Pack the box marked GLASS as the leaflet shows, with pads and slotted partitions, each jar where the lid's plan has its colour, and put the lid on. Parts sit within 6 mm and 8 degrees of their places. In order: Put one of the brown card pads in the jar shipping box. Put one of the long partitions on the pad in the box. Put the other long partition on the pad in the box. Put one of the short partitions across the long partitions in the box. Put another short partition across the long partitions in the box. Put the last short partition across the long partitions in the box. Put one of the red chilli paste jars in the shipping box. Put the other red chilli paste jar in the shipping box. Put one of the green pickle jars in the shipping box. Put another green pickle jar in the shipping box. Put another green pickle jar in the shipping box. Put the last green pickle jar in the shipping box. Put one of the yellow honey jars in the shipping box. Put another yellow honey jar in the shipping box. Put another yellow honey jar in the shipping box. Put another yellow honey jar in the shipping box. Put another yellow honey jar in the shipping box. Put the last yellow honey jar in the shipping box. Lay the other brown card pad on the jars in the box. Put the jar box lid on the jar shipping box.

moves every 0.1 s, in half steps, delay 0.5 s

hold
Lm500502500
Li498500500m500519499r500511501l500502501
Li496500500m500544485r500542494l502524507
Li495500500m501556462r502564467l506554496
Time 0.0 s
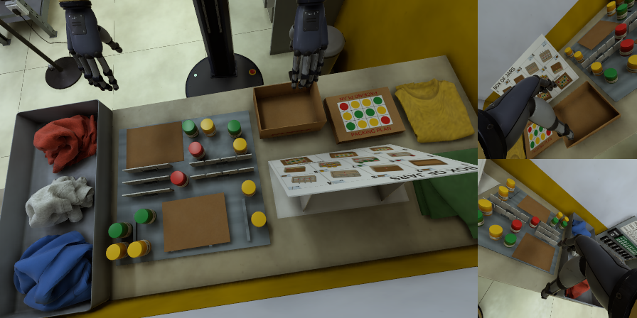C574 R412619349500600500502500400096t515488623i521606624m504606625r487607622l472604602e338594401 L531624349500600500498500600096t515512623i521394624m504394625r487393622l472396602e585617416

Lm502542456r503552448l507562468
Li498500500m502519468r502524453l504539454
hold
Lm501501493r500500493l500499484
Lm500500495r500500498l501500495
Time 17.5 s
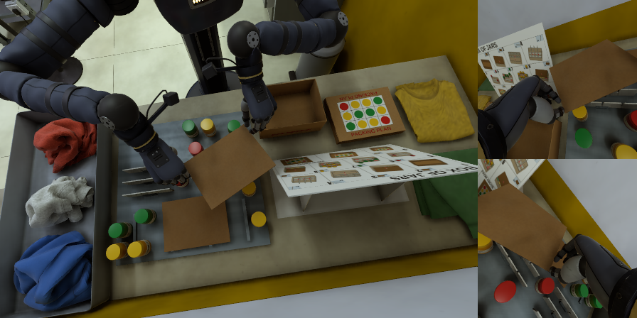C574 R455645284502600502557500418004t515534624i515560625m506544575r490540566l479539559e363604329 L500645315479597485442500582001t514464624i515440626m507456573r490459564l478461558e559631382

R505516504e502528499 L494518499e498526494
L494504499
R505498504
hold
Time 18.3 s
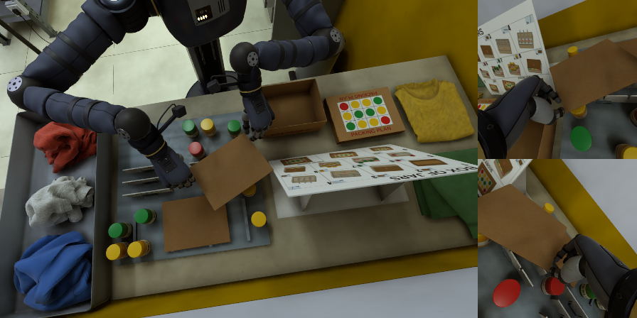C574 R455658284503600502557500418004t515533624i516560625m506544575r490540566l479539559e363616329 L500658315479597485442500582002t514465624i515440626m507456573r490459564l478461558e559643382

R544484565516510506500 L543478543516512508500e544486530
R547482570519512506500 L548476547519514509500e544488535
R549480573520512508500 L551474547519514509500e552474539
R551480574520510508500 L552474546519514509500e555464542
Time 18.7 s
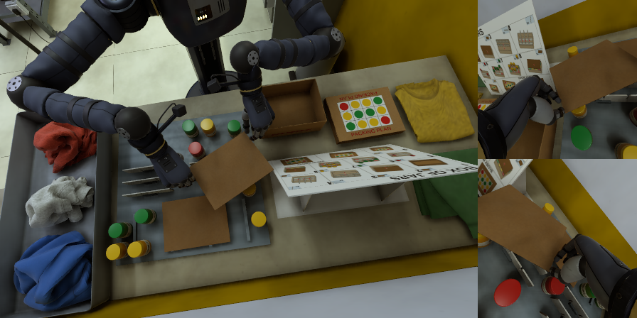C574 R456657287502600505555503417004t515533624i516560625m506544575r490540566l479539559e365616328 L502657317478597488444497583002t514465624i515440626m507456573r490459564l478461558e563640383

R552480576519510506500 L552474546519514509500e551464544
R551478574522512507500t504501500 L551474547519514509500e548460547
R551478574522512507500 L551476547519516509500e545462549
R549478573520512508500 L550478546520516510500
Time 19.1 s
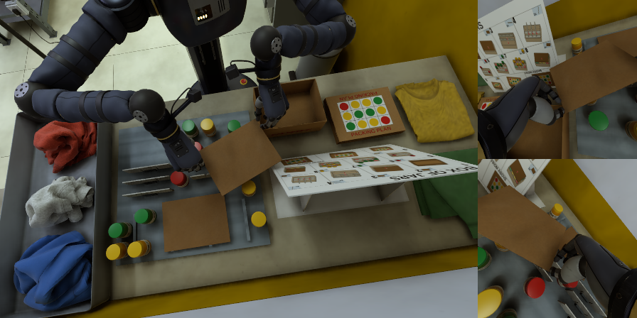C574 R464654299498599516548515414004t515533624i515560625m506544575r490540566l479539559e375615321 L512653326473596501450485586003t514466624i515440626m507456573r490459564l478461558e574636391

R551478572520512508500 L551478544521514509500e531474544
R551478572522512507500 L550480543520514508500e530468545
R551478572521512505500e577474487 L550480543519514509500e526470543
R551478572519512506500e575464491 L549482544519514509500e525470546
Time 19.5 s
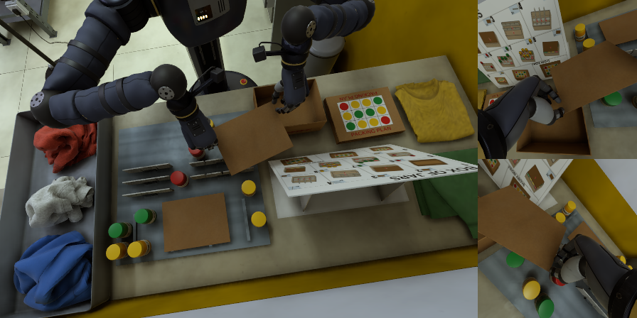C574 R474650315495595530539530413004t515533624i515560626m506544575r490540566l479539559e389614314 L524647337469594517459471587003t514466624i515440626m507456573r490459564l478461558e584628401

R553476571520512508500e576472493 L549482544520514510500e521464539
R554476569522512507500t504500500e573466499 L550482543520514510500e518462539
R553478568521512505500e567460504 L549484541519514509500e514470537
R547478562518512504500e563470506 L542486539517514507500e511474529
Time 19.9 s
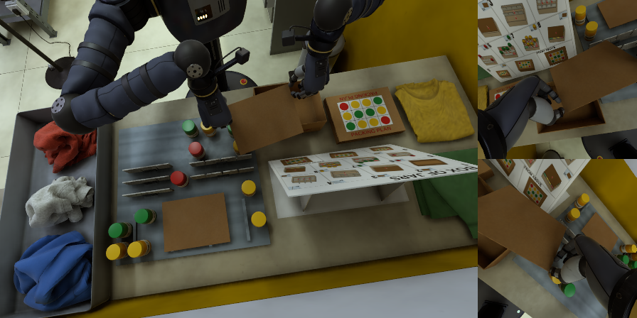C574 R484645330493589545529545415003t515534624i515560626m506544575r490540566l479539559e405610310 L536643347466588533470456585003t514466624i515440626m507456573r490459564l478461558e591622411

R542480556516510506500 L537488535517512507500e509476526
R535486542514508502500 L526490526512508506500e506480518
R525488529510506500500 L517494517508506504500e505484514
R515492514506504501500 L506496508
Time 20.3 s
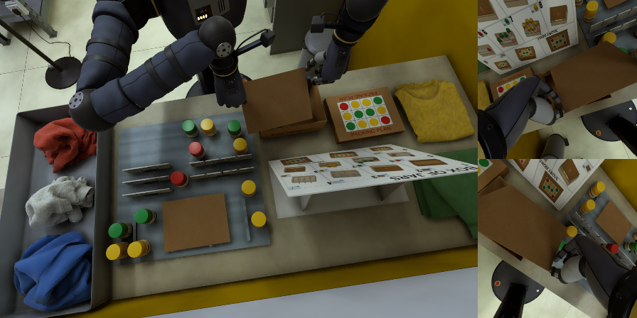C574 R495640347493581559517559421004t515533624i515560626m506544575r490540566l479539559e420602310 L549639358465579551482441579003t514466624i515440626m507456573r490459564l478461558e595615420

R506496505
hold
hold
hold
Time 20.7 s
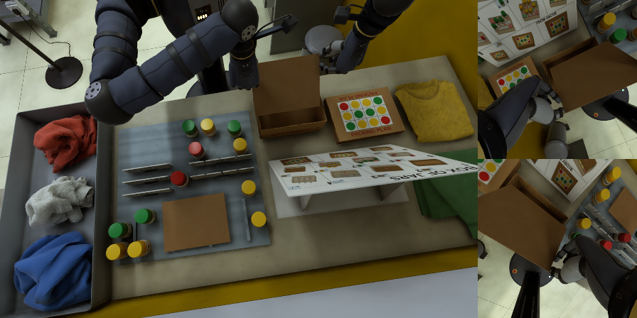C574 R501637356494575566511566426004t515533624i515560626m506544575r490540566l479539559e430600311 L556637364465573559488434574003t514466624i515439626m507456573r490459564l478461558e596610425

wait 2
R512500482501500502500 L503508483501502504500
R521502463503500505500 L510516466503502508500
R525504455505500507500 L513520456504500509500
R523508459505500507500 L513520456504500509500
R516514474 L507522473
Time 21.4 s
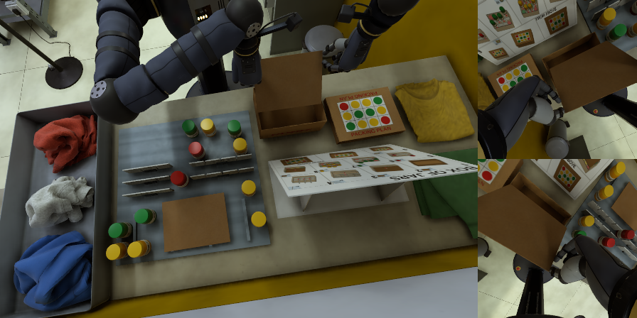C574 R502636358494574567510567427004t515533624i515560626m506544575r490540566l479539559e431600311 L557637364466572560489433574003t514466624i515440626m507456573r490459564l478461558e596610425

R510518490 L500522490
R509516499 L498516497
R509514499499500496500 L500508497499500498500
R502520496500500490500 L492504496500500493500
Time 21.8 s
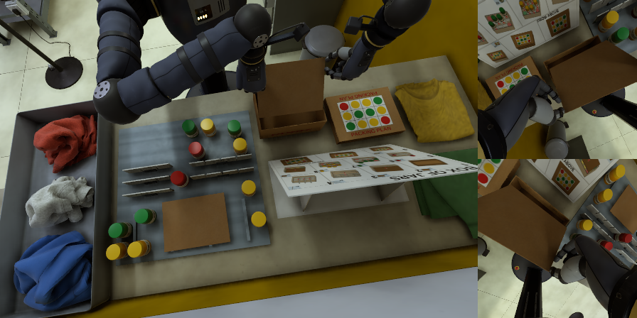C574 R506637349490572569507570429004t515533624i515560626m506544575r490540566l479539559e433601311 L560640356462568563493430572003t514466624i515440626m507456573r490459564l478461558e595612419

R494530495501502487500 L485506496502502489500
R494546495502502489500 L484528494
R500558493 L490552493
R505558494 L495560493500500500500
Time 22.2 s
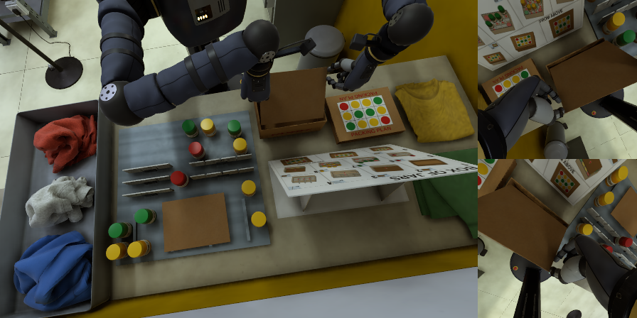C574 R507641348490572569507570429004t515533624i515560626m506544575r490540566l479539559e433603311 L562644355462568563493430571003t514466624i515440626m507456573r490459564l478461558e594613418

R507550495500500500500t503501500 L495552493
R504538495 L493538493
R504526492 L491526491
R504512495 L493514493
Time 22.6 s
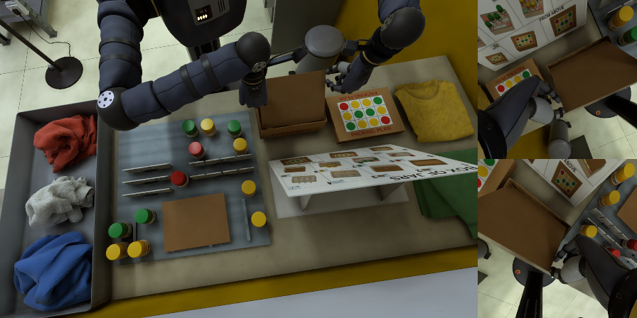C574 R506650346495572570511570429004t515533624i515560626m506544575r490540566l479539559e428610310 L560650353466570563489430571003t514466624i515439626m507456573r490459564l478461558e594615416

hold
hold
hold
R504500499
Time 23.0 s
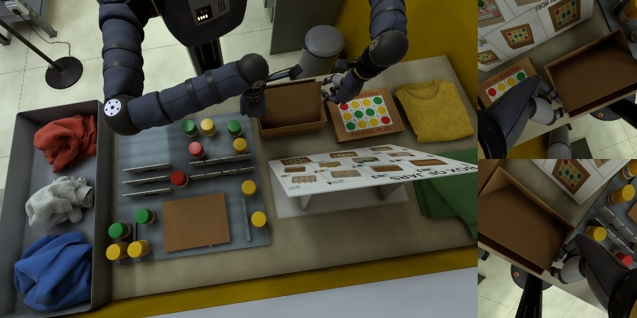C574 R506659345494571570511570429004t515533624i515560626m506544575r490540566l479539559e428615310 L560659352466570563489430571003t514466624i515439626m507456573r490459564l478461558e593619416

hold
hold
hold
R496496498t503494500i500506499 L503498500i500500499r500500501e502490503
R486496498t503492500i500507499 L511498502t501503501i500498500m500500501l500500501e503494508
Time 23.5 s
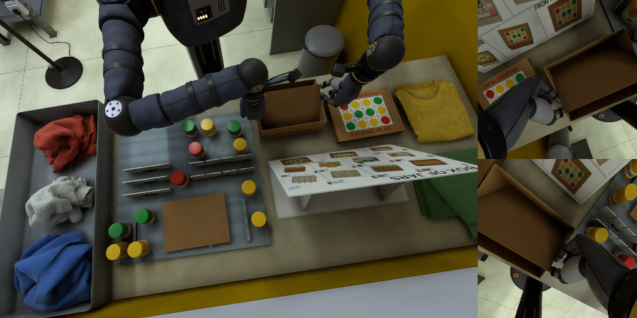C574 R506660345494572570510570429004t515533624i515560626m506544575r490540566l479539559e427615310 L560659352466570563489430571003t514466624i515439626m507456573r490459564l478461558e593619416

R482496498t502492499i500507499 L517496503t500506501i499495500r500500501e503496508
R483496497t499497500i500503501 L517498503t500506500i499494500r500500501
R489498498t497500500i499500501 L511498502t500505500
Li500498500
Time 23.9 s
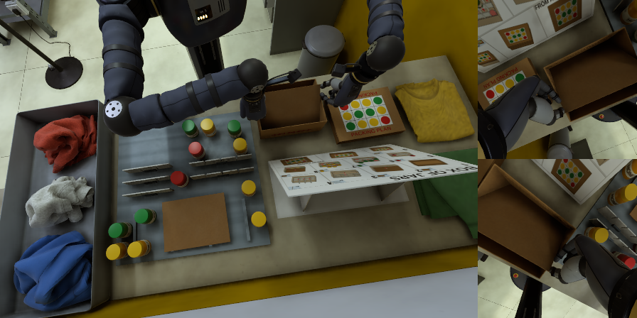C574 R505660344495572570511570429007t517531624i516562625m506544575r490540566l479539559e427615310 L561659352466570563489430571003t515466624i516440625m507456573r490460565l478461558e593618416

hold
hold
Rt500501500
hold
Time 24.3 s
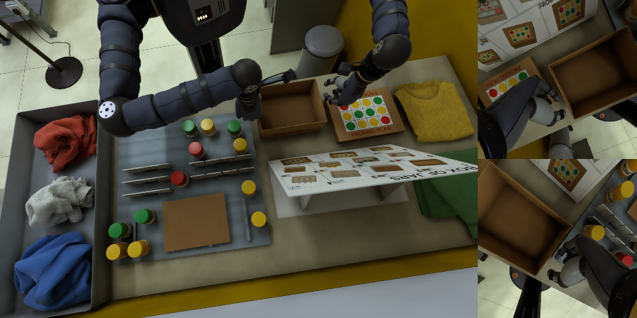C574 R502659344495572570511570429014t516526624i515567625m506543574r490540566l479539559e423615310 L564659352466570563489430571012t515472624i515434625m507456574r490460566l478461559e594618417

hold
Rt500499500i500502500
Rt500491502i500511502m499501511
Rt500477502i504525502m498513533
Rt500467499i507533499m497541547
Rt500469497i505525497m500554539
Ri506516497m502548519
Rm503528502
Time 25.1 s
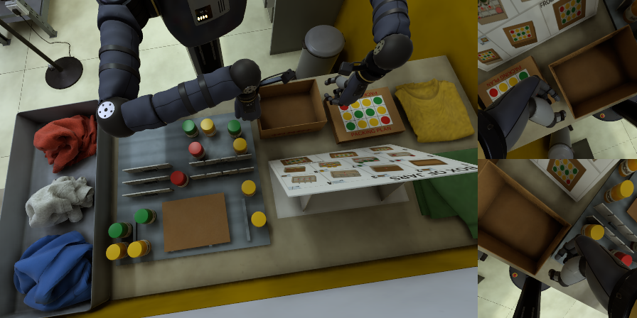C574 R502659344495572570511570429021t515523625i515573627m506543581r490540566l479539559e423615310 L564659352466570563489430571013t515473624i515434625m507456574r490460566l478461559e594618417

Rm501513499
hold
R498490497t500508501i500488501m500491500 L501492502
R493474490497500500500t500512501i500485501m500488500e494478499 L506476505497500500500
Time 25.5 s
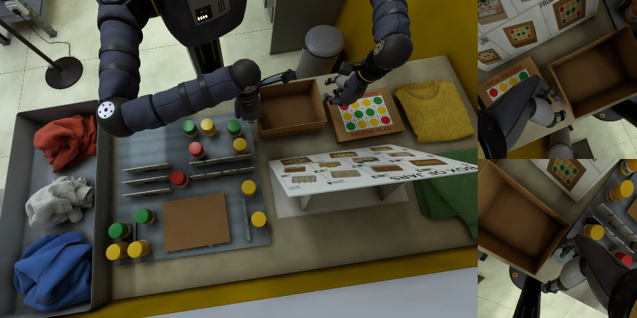C574 R502659344495572570511570429096t515489623i522604625m506598627r490540566l479539559e423615310 L564659352466570563489430571013t515473624i515434625m507456574r490460566l478461559e594618417

R481468474487500499500t500514501i500486501m500489500e478466496 L516470513489502495500
R463480455474500499500t500513500i500489500m500488500 L527474520481502491500
R450490440466500497500t500513500i500488500m500488500 L535480529475504489500
R446494431463500497500t500513500i500489500m500488500 L542482531471504486500
